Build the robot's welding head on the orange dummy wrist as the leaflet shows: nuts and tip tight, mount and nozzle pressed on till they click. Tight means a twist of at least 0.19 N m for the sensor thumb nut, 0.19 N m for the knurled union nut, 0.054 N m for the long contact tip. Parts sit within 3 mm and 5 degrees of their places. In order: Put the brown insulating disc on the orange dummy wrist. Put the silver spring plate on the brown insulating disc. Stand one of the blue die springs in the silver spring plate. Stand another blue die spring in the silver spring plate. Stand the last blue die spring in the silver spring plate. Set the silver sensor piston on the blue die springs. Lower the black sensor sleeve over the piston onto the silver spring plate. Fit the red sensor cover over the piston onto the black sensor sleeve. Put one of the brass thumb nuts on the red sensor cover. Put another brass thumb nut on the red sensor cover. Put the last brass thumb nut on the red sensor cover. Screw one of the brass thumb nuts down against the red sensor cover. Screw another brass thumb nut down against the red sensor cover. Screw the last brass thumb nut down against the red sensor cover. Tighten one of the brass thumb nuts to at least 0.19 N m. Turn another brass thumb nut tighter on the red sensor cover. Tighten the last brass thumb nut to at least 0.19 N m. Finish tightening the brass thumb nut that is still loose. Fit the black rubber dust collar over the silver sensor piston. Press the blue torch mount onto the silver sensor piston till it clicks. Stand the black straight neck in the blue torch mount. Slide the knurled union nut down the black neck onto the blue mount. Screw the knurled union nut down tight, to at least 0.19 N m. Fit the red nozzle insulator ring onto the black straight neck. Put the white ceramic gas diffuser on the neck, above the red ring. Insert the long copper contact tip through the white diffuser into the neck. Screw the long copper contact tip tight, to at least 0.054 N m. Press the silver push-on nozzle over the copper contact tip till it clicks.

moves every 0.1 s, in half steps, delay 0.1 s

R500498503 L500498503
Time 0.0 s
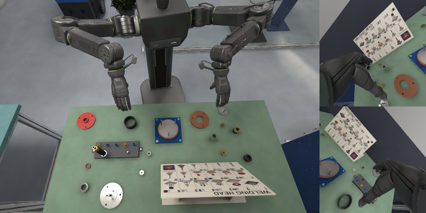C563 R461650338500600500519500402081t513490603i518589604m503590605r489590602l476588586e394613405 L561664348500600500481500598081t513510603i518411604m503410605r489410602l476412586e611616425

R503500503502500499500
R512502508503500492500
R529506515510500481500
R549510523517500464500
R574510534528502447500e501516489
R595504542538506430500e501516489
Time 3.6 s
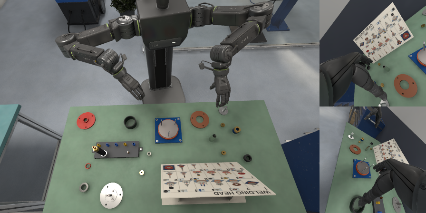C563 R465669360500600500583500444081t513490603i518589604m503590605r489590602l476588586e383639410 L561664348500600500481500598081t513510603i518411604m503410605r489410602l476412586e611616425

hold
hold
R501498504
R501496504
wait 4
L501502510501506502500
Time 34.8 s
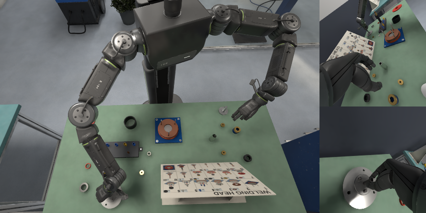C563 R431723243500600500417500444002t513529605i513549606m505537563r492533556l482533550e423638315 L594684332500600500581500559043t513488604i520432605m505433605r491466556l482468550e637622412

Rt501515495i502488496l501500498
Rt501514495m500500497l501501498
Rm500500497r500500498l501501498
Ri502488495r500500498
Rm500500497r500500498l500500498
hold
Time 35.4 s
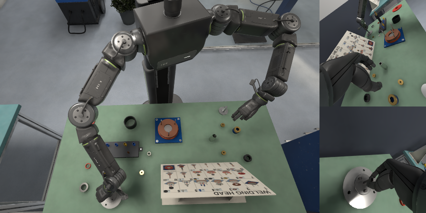C563 R431723243500600500417500444000t513530605i514548605m505537557r492533551l482534546e423638315 L594684332500600500581500559043t513488604i520432605m505433605r491466556l482468550e637622412

Rm500500497r500500498l500500498
hold
R500496503
R501480502m500501498r500501498l500501498
R501462502
R501440502
R504428507500494500500
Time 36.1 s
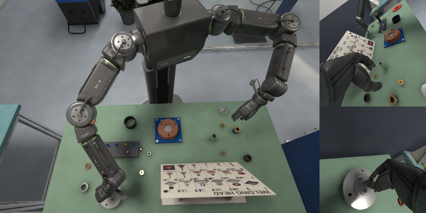C563 R431720243500600500417500444000t512531605i514548605m505538553r492534548l482535543e422637315 L594684332500600500581500559043t513488604i520432605m505433605r491466556l482468550e637622412

R520426523500470500500t502512496r500501499e450456522
R538436544500444500500e438452532
R553450558500424500500
R560460567502412499500 L500498503
R563466570502408499500r499501500
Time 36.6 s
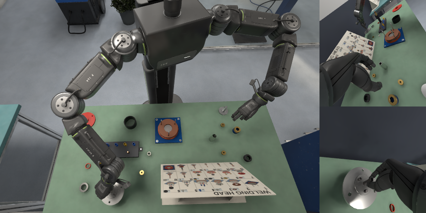C563 R437708249499600500436499423000t512531605i514548605m505538553r492535547l482535543e412629320 L594684332500600500581500559043t513488604i520432605m505433605r491466556l482468550e637622412

R564468571502406499500
R564470571502406499500
R564470571502406499500
R564470571502406499500
R564468571499406498500
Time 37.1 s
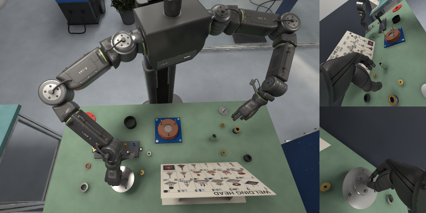C563 R450702262499600501494500400000t512530605i514548605m505538553r491536547l482535543e402623330 L594684332500600500581500559043t513488604i520432605m505433605r491466556l482468550e637622412

R564468571499406498500
R564468571499406498500
R566468570500404497500
R566468570500404497500
R565468568500406497500t503513496
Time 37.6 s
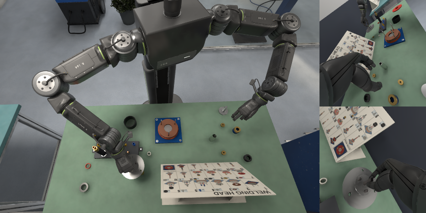C563 R462696276499600500555501417000t512530605i514548605m505538553r491536547l482535543e397620336 L594684332500600500581500559043t513488604i520432605m505433605r491466556l482468550e637622412

R566468567500406497500
R566468567500406497500
R567468569500406497500e515496474
R566468570500404497500
R565468568500406497500
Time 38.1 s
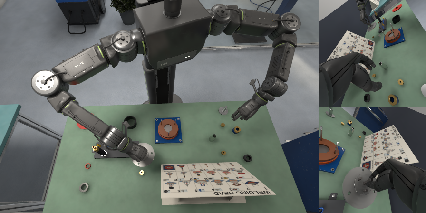C563 R475691289499600500594501466000t513530605i514548605m505538553r491536547l482535543e397619336 L594684332500600500581500559043t513488604i520432605m505433605r491466556l482468550e637622412

R565468568502406499500
R562470565502412499500
R553474558502424499500
R542478546503438497500
R527484532502458499500
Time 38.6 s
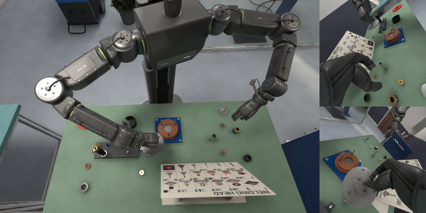C563 R487686301499600499597501524000t513530605i514548605m505538553r491536547l482535543e403619328 L594684332500600500581500559043t513488604i520432605m505433605r491466556l482468550e637622412

hold
hold
hold
hold
hold
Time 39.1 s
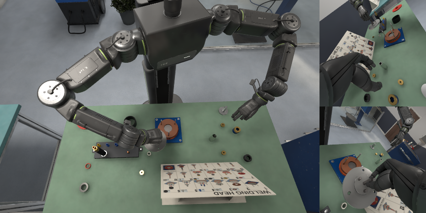C563 R489684303500600500593500537000t513530605i514548605m505538553r491536547l482535543e406620325 L594684332500600500581500559043t513488604i520432605m505433605r491466556l482468550e637622412

B500503497
B499513489
B499526477
B499538466
B499548457
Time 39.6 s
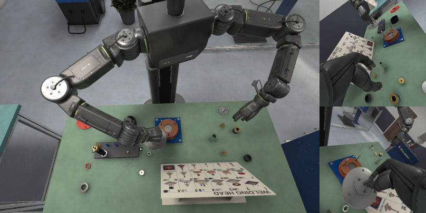C563 R490685307500600500595500532000t513530605i514548605m505538553r491536547l482535543e408620330 L596684331500600500584500555043t513488604i520432605m505433605r491466556l482468550e642622410

R505496503500500500500 B499556450
B499560446
B499560446
B499557449
B499551455
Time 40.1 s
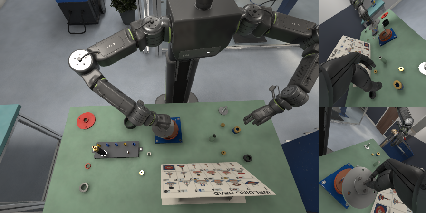C563 R501684322500600500599500513000t513530605i514548605m505538553r491536547l482535543e422620360 L609684325500600500593500538043t513488604i520432605m505433605r491466556l482468550e667622394

B499542463
B499530473
B499517484
R493500501
hold
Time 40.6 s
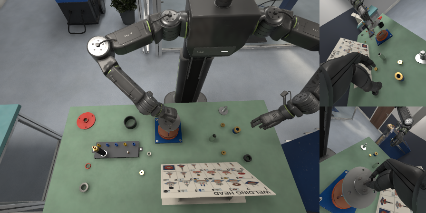C563 R508684329500600500600500503000t513530605i514548605m505538553r491536547l482535543e435620378 L616684321500600500596500527043t513488604i520432605m505433605r491466556l482468550e682622381

hold
hold
hold
hold
hold
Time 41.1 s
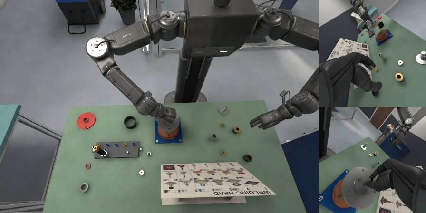C563 R507685329500600500600500503000t513530605i514548605m505538553r491536547l482535543e435620378 L615684321500600500596500528043t513488604i520432605m505433605r491466556l482468550e682622382

hold
R494510502
R493522504
R493534504498500501500
R495538504
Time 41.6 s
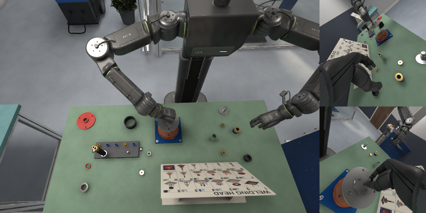C563 R506687329500600500600500503000t513530605i514548605m505538553r491536547l482535543e435620378 L615684321500600500596500528043t513488604i520432605m505433605r491466556l482468550e682622382

R497528503
R500516503
hold
hold
hold
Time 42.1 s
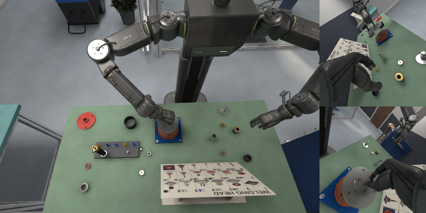C563 R506692329500600499600500503000t513530605i514548605m505538553r491536547l482535543e436622377 L615684321500600500596500528043t513488604i520432605m505433605r491466556l482468550e682622382

hold
R504506502502504499500
R508514501500508497500
R508522501
R507522502
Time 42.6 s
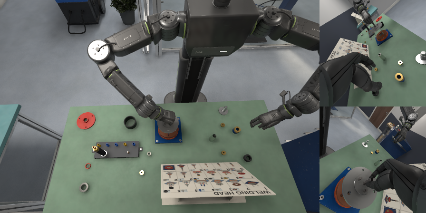C563 R506693329500600500600500501000t513530605i514548605m505538553r491536547l482535543e436622377 L615684321500600500596500528043t513488604i520432605m505433605r491466556l482468550e682622382

R503516503
hold
hold
hold
hold
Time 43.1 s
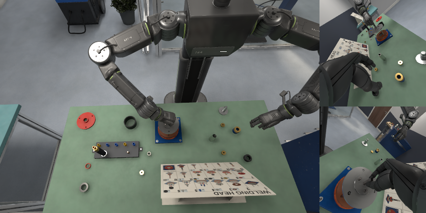C563 R507696329501600500600499500000t513530605i514548605m505538553r491536547l482535543e436624376 L615684321500600500596500528043t513488604i520432605m505433605r491466556l482468550e682622382

R501514502
R501532502
R501550502
R500556503
R500556503
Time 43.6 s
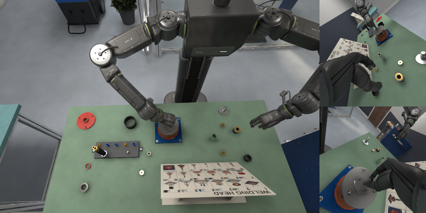C563 R507701329501600500600499500000t513530605i514548605m505538553r491536547l482535543e437625375 L615684321500600500596500528043t513488604i520432605m505433605r491466556l482468550e682622382

R500552503
R500542503
R500532503
hold
R500508503
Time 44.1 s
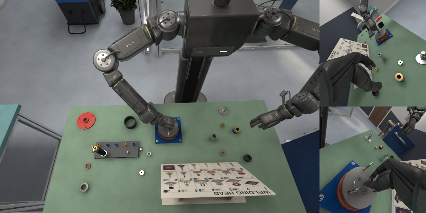C563 R507711329501600500600499500000t513530605i514548605m505538553r491536547l482535543e439630373 L615684321500600500596500528043t513488604i520432605m505433605r491466556l482468550e682622382

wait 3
R501500502t501507498i500494498
Rt501500500i500499500
Rt500499500i500501500
Rt500499500i500502500
Rt500498500i500502500
Rt500498500i500503500
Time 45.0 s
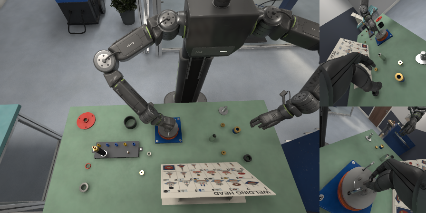C563 R507712329501600500600499500003t513528605i514550605m505538553r491536547l482535543e439630373 L615684321500600500596500528043t513488604i520432605m505433605r491466556l482468550e682622382

Rt500494499i500505500m500499503r500500502l500500502
Ri499505500r500499503l500499502
Rt500497500m500499506r500498506l501498505
Rm500500504l500499503
Rm500501503r500500503
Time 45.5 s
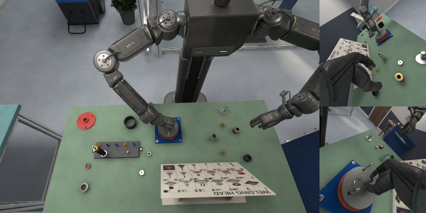C563 R507712329501600500600499500011t513523605i513556606m505537558r491534552l482533546e440630373 L615684321500600500596500528043t513488604i520432605m505433605r491466556l482468550e682622382

Rm500500502r500500502l500500501
Rm500500502l501500501
Rm500500502r500500502l501500501
Rm500500502l500500501
Rl500500501
Rl500500501
R500484503e499486496
R498460501e493478504
R493436498500502500500t500498500i500502500l501500501e488468510
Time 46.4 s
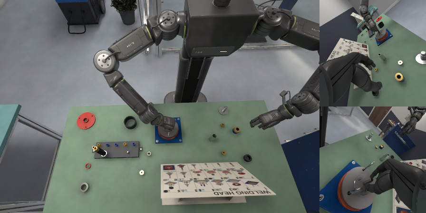C563 R507711329501600500600499500011t513523605i513556606m505537562r491534555l482533549e439630373 L615684321500600500596500528043t513488604i520432605m505433605r491466556l482468550e682622382

R482416494500504500500
R455426481500510500500
R415460460501518502500
R381494442501524502500
R359516432501530502500
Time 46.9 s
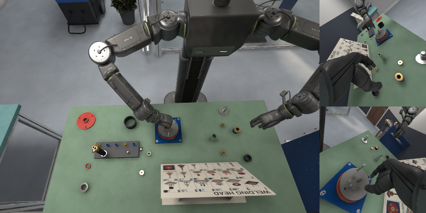C563 R501699326501600499600499495014t513521605i513558606m505537562r491534556l482533550e436624377 L615684321500600500596500528043t513488604i520432605m505433605r491466556l482468550e682622382

R351524428500532500500
R348526428500532500500
R352532430498532501500
R360542433500530503500e518522469
R389554448500524503500
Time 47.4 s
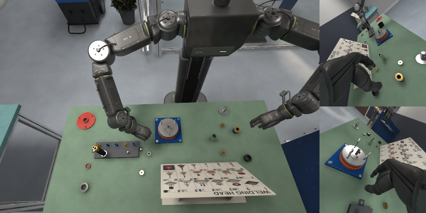C563 R472703312501600501597499475014t513521605i513558606m505537562r491534556l482533550e435625379 L615684321500600500596500528043t513488604i520432605m505433605r491466556l482468550e682622382

R430566468
R466560485
R487542498
hold
hold
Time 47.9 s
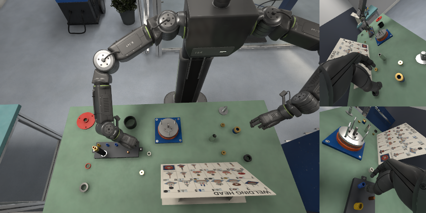C563 R458714306501600501594500465014t513521605i513558606m505537562r491534556l482533550e439631373 L615684321500600500596500528043t513488604i520432605m505433605r491466556l482468550e682622382

hold
R501500502
hold
R501508502
R500524503
R498538504497502500500
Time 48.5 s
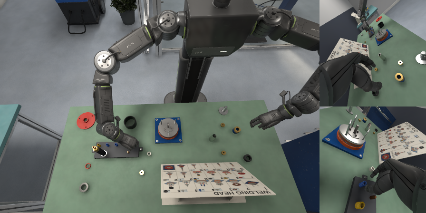C563 R458715306500600501594500465014t513521605i513558606m505537562r491534556l482533550e440632373 L615684321500600500596500528043t513488604i520432605m505433605r491466556l482468550e682622382

R498542504
R501534504
R501520502
hold
hold
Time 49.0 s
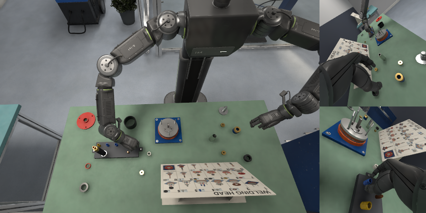C563 R458722306500600500593500464014t513521605i513558606m505537562r491534556l482533550e442636372 L615684321500600500596500528043t513488604i520432605m505433605r491466556l482468550e682622382

Rt500507500i500494500
hold
Rt500507500i500494500
Rt500507500i501493500
Rt500503500i501494500
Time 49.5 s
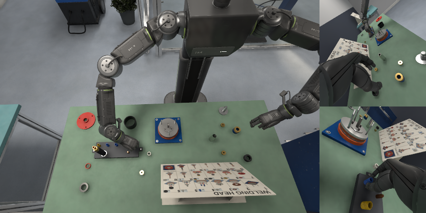C563 R458723306500600499593500464005t513527605i513552606m505537562r491534556l482533550e442636372 L615684321500600500596500528043t513488604i520432605m505433605r491466556l482468550e682622382

Rt500503499i500497499
Rt500508497i500494497r500500499l500500499
Rt501513495i501490496m500500497r500500497l500500498
Rt501515495i502487496
Rl501500498
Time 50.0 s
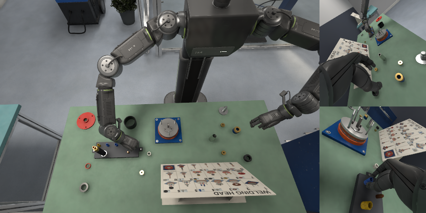C563 R458723306500600499593500464002t513529605i513550605m505537562r491534555l482533549e442636372 L615684321500600500596500528043t513488604i520432605m505433605r491466556l482468550e682622382

Ri502487495m500500497r500500498l501500498
Rt502513496r500500498
Rm500500497r500500498l500500498
hold
Rm500500498r500500498l500500498
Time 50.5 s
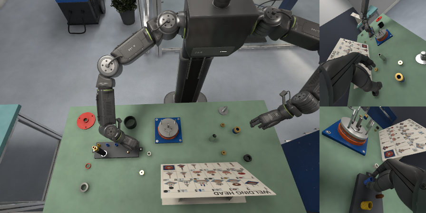C563 R458723306500600499593500464002t513529605i513549605m505537557r492534551l483533546e442636372 L615684321500600500596500528043t513488604i520432605m505433605r491466556l482468550e682622382

hold
Ri502488496m500500498r500501498l500501498
R500490503
R500474503
R500454503m500501498r500501499l500501499
R501440502
